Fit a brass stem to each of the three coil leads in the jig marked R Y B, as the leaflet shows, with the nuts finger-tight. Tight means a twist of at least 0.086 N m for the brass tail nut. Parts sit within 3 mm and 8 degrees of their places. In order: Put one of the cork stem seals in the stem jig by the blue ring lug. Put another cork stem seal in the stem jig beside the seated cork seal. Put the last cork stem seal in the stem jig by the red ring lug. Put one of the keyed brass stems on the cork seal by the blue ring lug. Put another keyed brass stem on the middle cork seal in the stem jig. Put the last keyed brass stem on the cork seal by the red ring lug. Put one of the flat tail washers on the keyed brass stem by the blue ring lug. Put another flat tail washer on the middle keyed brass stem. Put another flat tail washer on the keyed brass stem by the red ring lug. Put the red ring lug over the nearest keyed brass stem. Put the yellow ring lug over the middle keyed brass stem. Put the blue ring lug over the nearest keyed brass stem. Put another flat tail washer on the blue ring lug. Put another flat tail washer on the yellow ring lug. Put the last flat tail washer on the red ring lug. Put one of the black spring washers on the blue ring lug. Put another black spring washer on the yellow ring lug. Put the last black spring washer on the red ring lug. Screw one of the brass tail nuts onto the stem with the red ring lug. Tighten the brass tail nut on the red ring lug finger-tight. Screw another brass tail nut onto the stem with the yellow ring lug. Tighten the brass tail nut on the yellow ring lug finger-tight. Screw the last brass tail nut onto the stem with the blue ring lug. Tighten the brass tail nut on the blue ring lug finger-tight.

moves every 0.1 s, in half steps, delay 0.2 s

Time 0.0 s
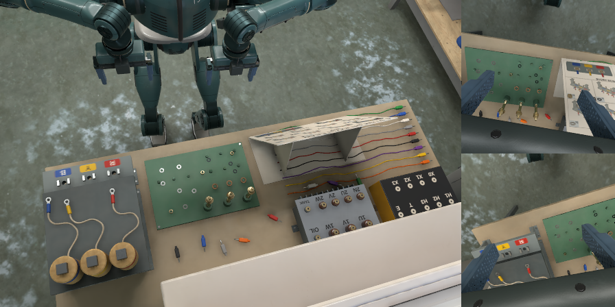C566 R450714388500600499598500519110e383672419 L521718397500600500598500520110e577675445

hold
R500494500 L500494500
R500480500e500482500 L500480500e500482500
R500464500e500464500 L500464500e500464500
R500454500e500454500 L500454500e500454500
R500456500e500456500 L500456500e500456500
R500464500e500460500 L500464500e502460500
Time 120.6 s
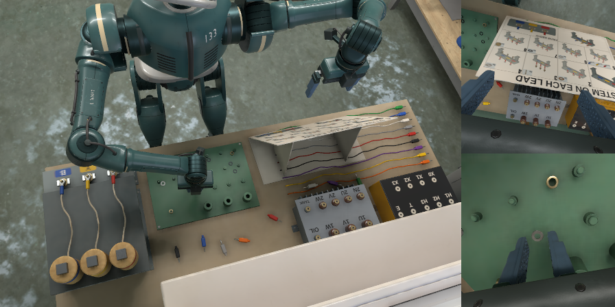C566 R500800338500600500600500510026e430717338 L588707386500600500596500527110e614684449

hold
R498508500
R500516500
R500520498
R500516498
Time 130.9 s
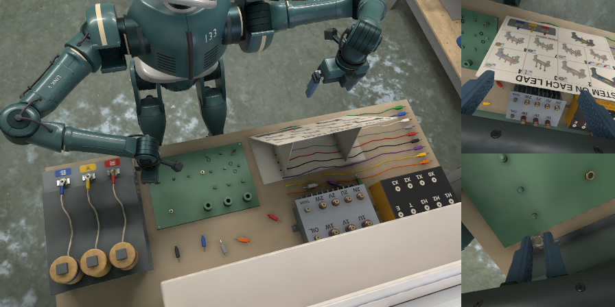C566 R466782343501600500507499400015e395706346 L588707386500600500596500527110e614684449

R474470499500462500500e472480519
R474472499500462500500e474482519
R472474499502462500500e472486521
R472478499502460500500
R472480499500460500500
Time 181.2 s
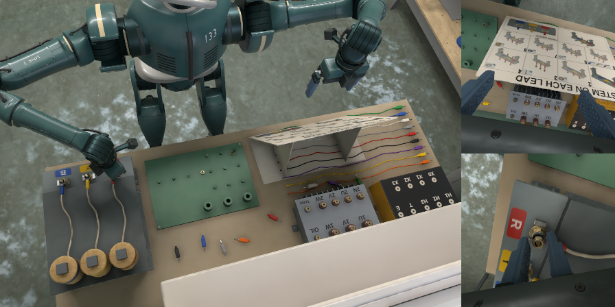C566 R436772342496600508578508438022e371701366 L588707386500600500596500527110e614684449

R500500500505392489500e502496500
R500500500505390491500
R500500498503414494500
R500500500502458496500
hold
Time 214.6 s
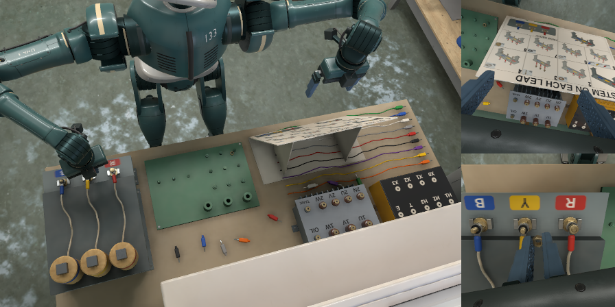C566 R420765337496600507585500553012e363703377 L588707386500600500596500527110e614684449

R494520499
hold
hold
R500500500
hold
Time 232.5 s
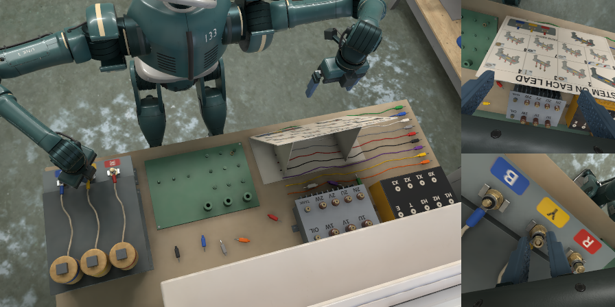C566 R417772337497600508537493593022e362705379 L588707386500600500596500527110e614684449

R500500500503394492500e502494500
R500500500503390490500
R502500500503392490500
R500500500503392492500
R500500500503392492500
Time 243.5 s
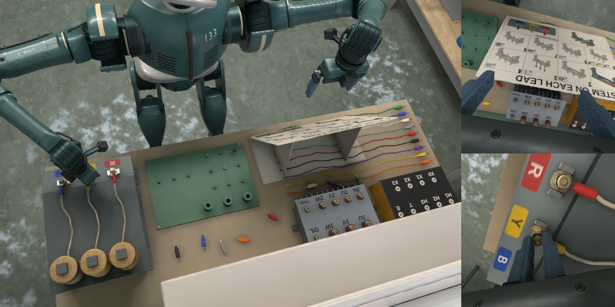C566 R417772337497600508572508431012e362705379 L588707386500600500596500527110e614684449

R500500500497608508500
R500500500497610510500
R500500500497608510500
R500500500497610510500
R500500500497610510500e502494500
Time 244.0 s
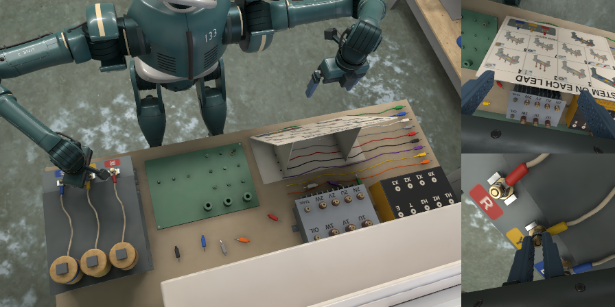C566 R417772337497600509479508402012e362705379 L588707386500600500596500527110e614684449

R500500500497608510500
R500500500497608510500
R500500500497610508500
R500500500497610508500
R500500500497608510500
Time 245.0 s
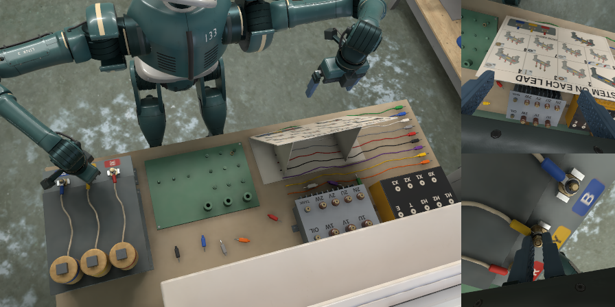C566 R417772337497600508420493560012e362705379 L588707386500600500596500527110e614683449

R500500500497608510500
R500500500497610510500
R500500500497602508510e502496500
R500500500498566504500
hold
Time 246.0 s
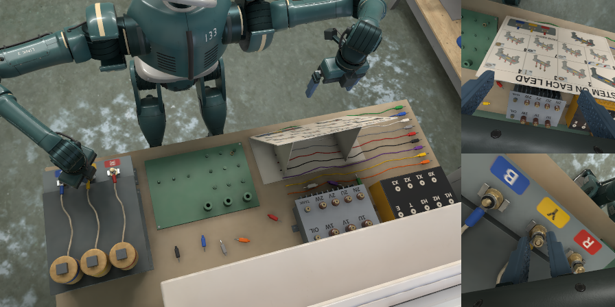C566 R417772337497600508535493593022e362705379 L588707386500600500596500527110e614683449

R500500500503390490500
R500500500503392490500
R500500500503392490500e500494500 Le498500500
R500500500503390490500
R500500500503390492500
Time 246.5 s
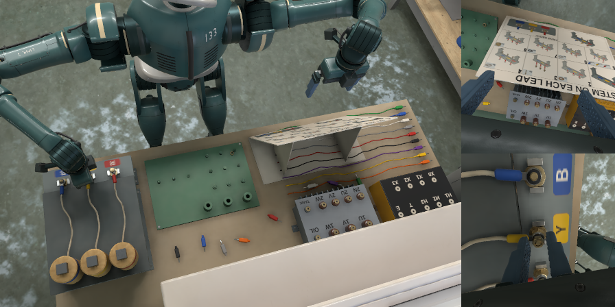C566 R417772337497600508449491585022e362705379 L588707386500600500596500527110e614683449

R500502502503390492500
R500500500503390490500
R500500500503392490500
R500500500503392490500
R500500498503390490500e502494500
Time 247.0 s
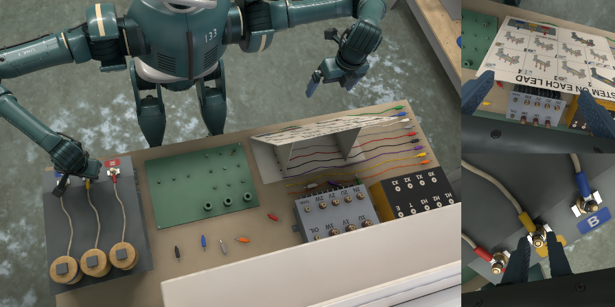C566 R418772337497600508400497501022e362705379 L588707386500600500596500527110e614683449

R500500500503390492500
R500500500503392492500
R500500500503392490500
R500500500503392490500
R500500500503392490500
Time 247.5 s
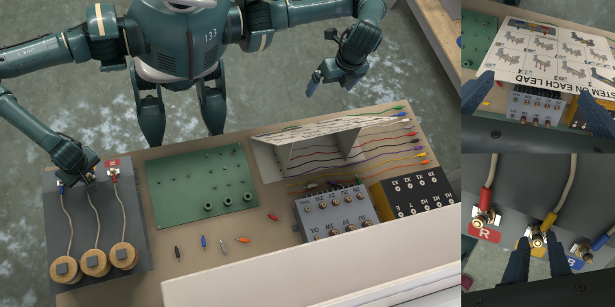C566 R418772337497600508445505417022e362705379 L588707386500600500596500527110e614683449

R500500500503390492500
R500500500503392492500e502496500
R500500500503390490500
R500500500505390489500
R500502500505392491500
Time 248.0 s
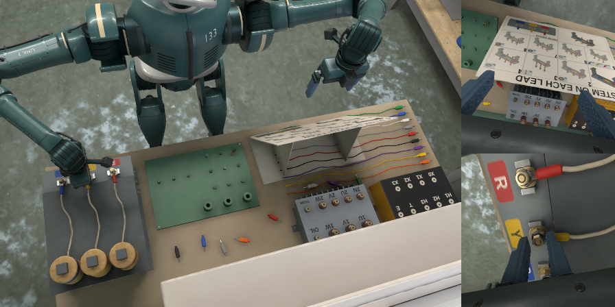C566 R417772337497600508541509409022e362705379 L588707386500600500596500527110e614683449

R502500498503392492500
R500500500503392490500e500496502
R500500500503398490500
R500500500501434494500
hold
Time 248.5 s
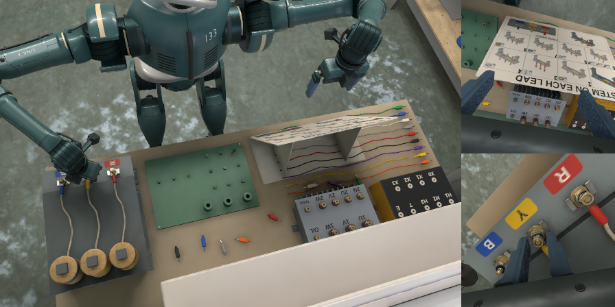C566 R418772337497600509599504486022e362705379 L588707386500600500596500527110e614683449

R500500500500496500500
R500500500500500500484
hold
hold
hold
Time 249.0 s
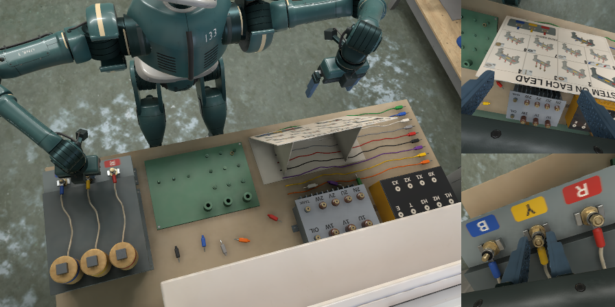C566 R418773337497600508599502515021e362705379 L588707386500600500596500527110e614683449

hold
hold
R498500502496514498500
R498500504490528499500
R499500506488532497500
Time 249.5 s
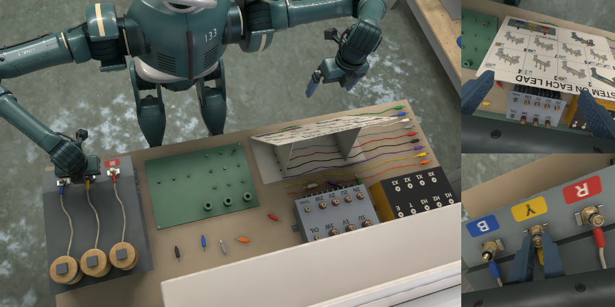C566 R418773337497600508599502514012e362705379 L588707386500600500596500527110e614683449

R499500506490538497500
R498500504494566499500
R498500502498596500500
R500500502502610500500
R500500502502614500500
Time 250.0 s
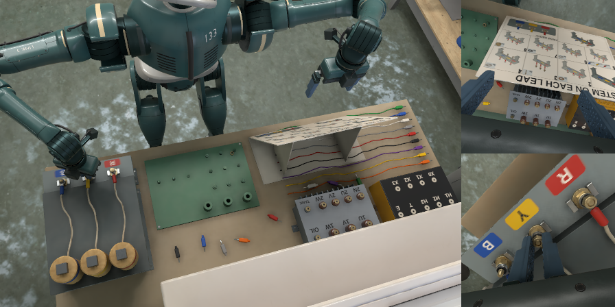C566 R417773338500600499595500469012e359707384 L588707386500600500596500527110e614683449

R500500502502614500500
R500500502500612500500
R500500502500612500500
R500500502500614500500
R500500502502614500500e502494498 Le500502500
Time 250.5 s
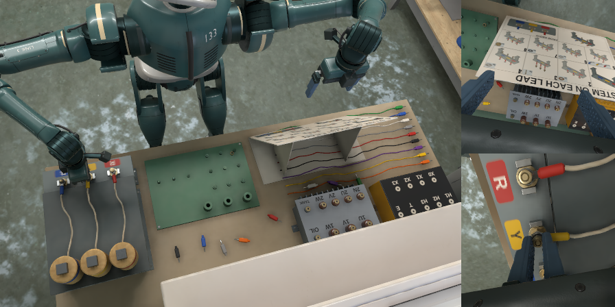C566 R417773338500600499522499402012e359707384 L588707386500600500596500527110e614683449

R500500502502614500500
R500500500502614500500
R500500502500614500500
R500500502500614500500
R500500500500612500500
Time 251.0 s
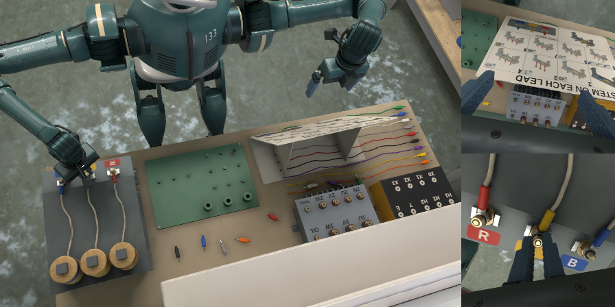C566 R417773338500600500420500440012e359707384 L588707386500600500596500527110e614684449

R500500500502614500500
R500500500502614500500
R500500500500614502500
R500500500500614502500
R500500500500614500500
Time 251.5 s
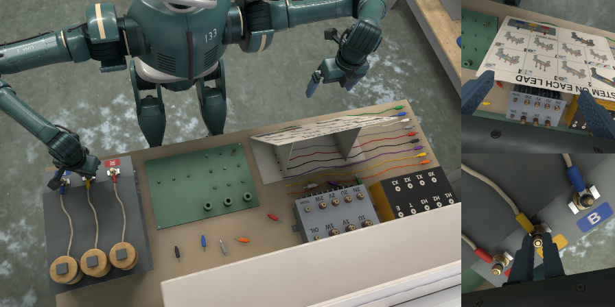C566 R417773338500600500404500529012e359707384 L588707386500600500596500527110e614683449

R500500500500610500500e500496500
R500500500500586500500
R500500500500564500500
R498500500500552500500
R498500500500548500500
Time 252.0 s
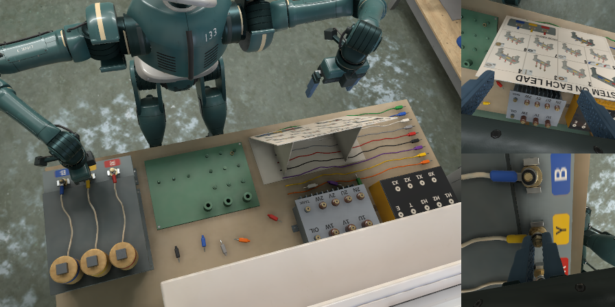C566 R417773338500600500464500593012e359707384 L588707386500600500596500527110e614683449

R498500500500548500500
R498500500500548502500
R498500500502550502500
R498500502502550502500
R498500502500548500500
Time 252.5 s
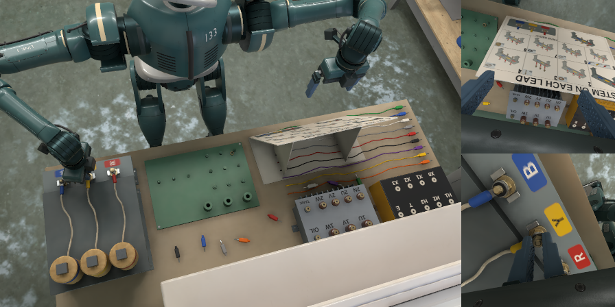C566 R417773338500600500509500600012e359707384 L588707386500600500596500527110e614683449

R500500502500546500500
R500500502500530500500
hold
R500500500500500500500
hold
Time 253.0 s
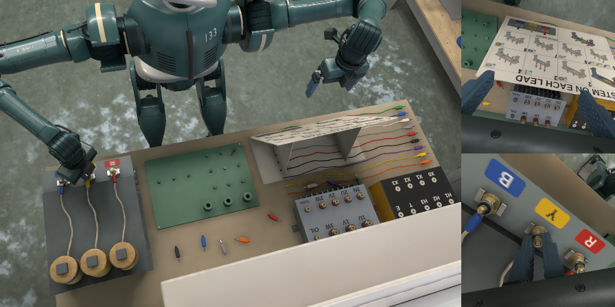C566 R417773338500600499543501590013e359707384 L588707386500600500596500527110e614683449

hold
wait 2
R500500500500486500500
R500500500500474500510
R500500500500480500500
hold
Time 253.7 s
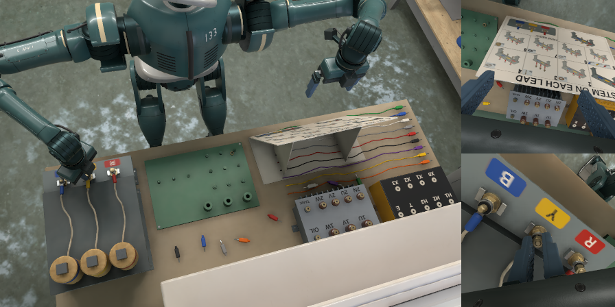C566 R417773338500600499539501592012e359707384 L588707386500600500596500527110e614683449

hold
R500496500
R502484502500498500500
R508470503500490500500
R529468509500468500500
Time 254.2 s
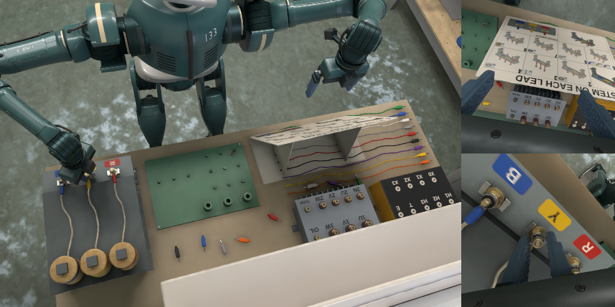C566 R417773338500600500530500595022e359707384 L588707386500600500596500527110e614683449

R552474517500442500500
R575484522500418500500
R589494529500402500500
R598504530500394500500e554484420
R598508532500392500500e564482417
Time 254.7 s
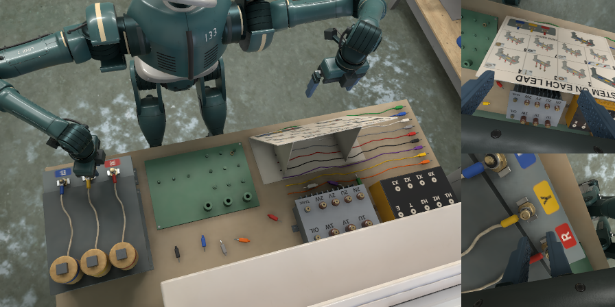C566 R427766341500600499491501600022e362706378 L588707386500600500596500527110e614683449

R598512530500392500500e570488418
R596514530502394500500e578496422
R598516532502392500500e587498425
R598518532500394498500e596500432
R596520530500394498500e603504441
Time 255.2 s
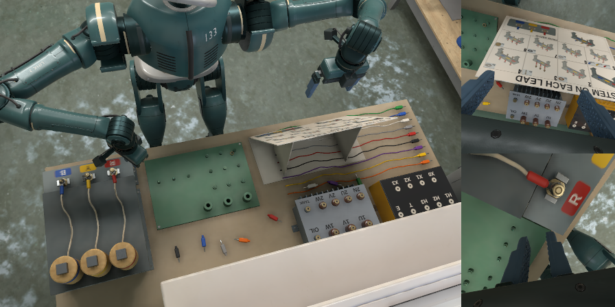C566 R453768349499600500412500547022e380703356 L588707386500600500596500527110e614683449

R596520530500394498500e607506449
R596524530502394498500e610512458
R598524530502392498500e611514466
R596528530500392498500e610516477
R598528530500392498500e611516485
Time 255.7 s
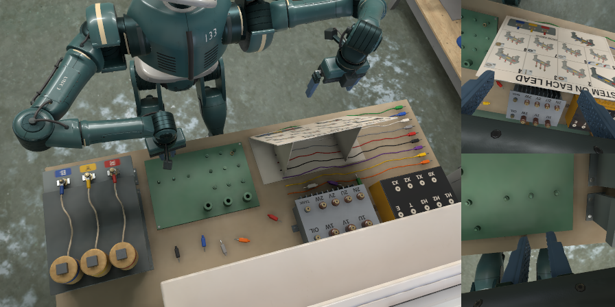C566 R479774358500600500412500452022e408704341 L588707386500600500596500527110e614683449

R598532530500394498500e610518497
R598532530500394498500e607516503
R594536531500394498500
R594538531500394498500
R591542529502400498500
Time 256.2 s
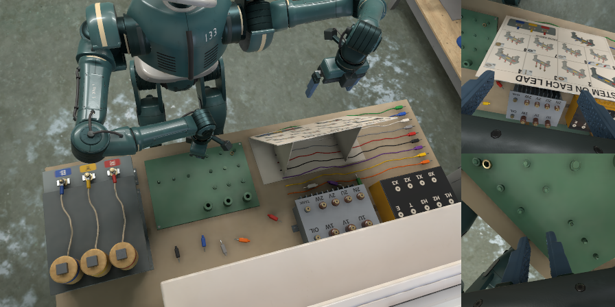C566 R505782366499600500492500400022e439708338 L588707386500600500596500527110e614683449

R585544525502406498500
R569546521500422498500
R550544515500442498500
R529538507500468498500
R512528501500486498500
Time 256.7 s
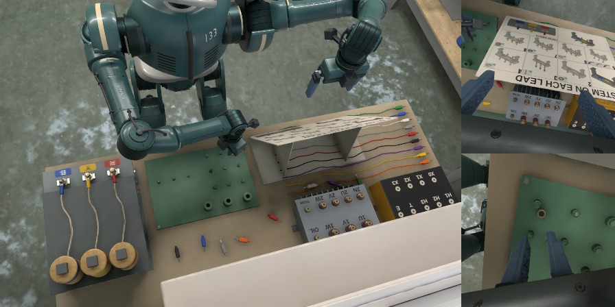C566 R528793373499600500571501430022e463716345 L588707386500600500596500527110e614683449

R502516500
hold
hold
hold
R502508498500502500500
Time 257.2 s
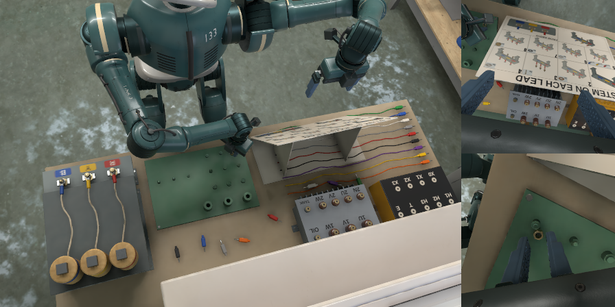C566 R532799374500600500582500442022e466720348 L588707386500600500596500527110e614683449

R502516498
R502518500500502500500
R500514500
R500508500
R500504500
hold
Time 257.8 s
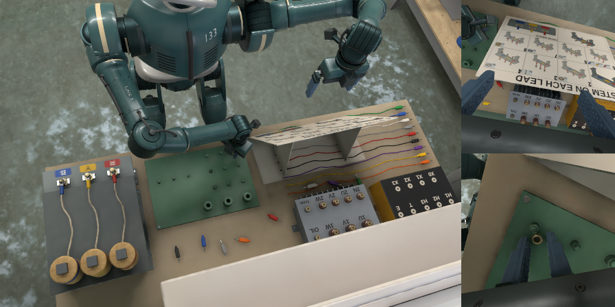C566 R532802374500600500581500441022e467722348 L588707386500600500596500527110e614683449

hold
R500500500500500500486
hold
hold
hold
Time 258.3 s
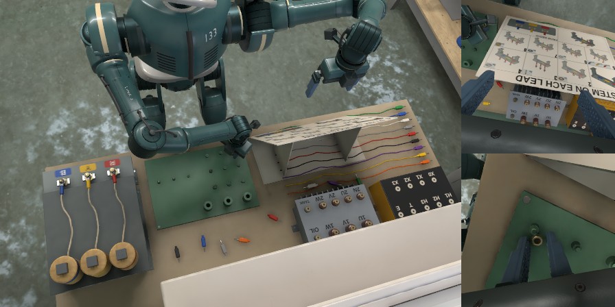C566 R532803374500600500581500441020e467722348 L588707386500600500596500527110e614683449

R500498498
R496484498500500500495
R485466495500498500500
R463452488500492500500
R437448478500486500500
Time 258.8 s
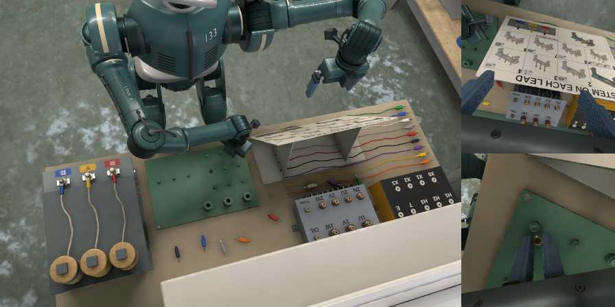C566 R532801374500600500581500441012e466721348 L588707386500600500596500527110e614683449

R417450474502482502500
R407454471502480502500
R404458470502480502500
R402462468502480502500
R400464468502478502500e393464491
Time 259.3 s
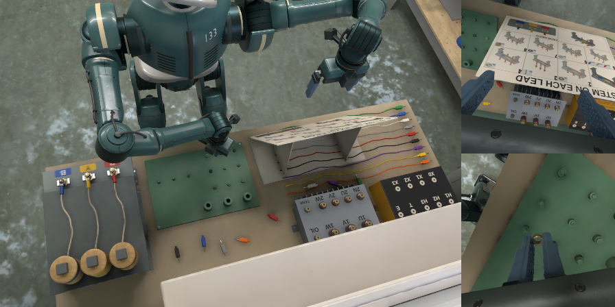C566 R512787368500600501588500453012e449711340 L588707386500600500596500527110e614683449

R400466468502478502500e389466499
R400468466502478502500e390470509
R400472468502478502500e387472518
R398472466502478502500
R398472466502480502500
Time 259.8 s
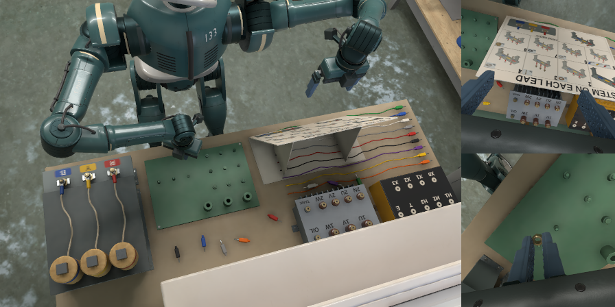C566 R486778359500600502596501472012e420703339 L588707386500600500596500527110e614683449

R398474468502480502500
R398476468502478502500
R398478466504478502500
R398478464502478500500
R398478466502478500500
